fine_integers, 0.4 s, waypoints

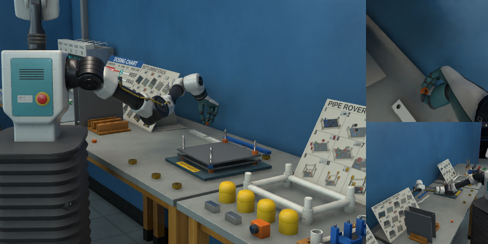R 561 -643 49, 0 0 -100, 69 -72 0, 13, tips 14 31 124, 24 58 125, 6 59 125, -10 42 56, -22 42 51. Base. Camera -1927 -448 615, 97 -3 -22, -3 -100 0
56065,-64267,4948,29115,11761,-28,1319,1431,3055,12418,2362,5841,12534,618,5906,12490,-1041,4227,5581,-2205,4190,5069,0,0,0

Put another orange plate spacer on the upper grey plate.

56100,-64347,15423,29096,11754,93,13,1578,4242,12093,2285,5279,12362,596,5400,12276,-1063,4248,5562,-2162,4191,5057,1,3,5
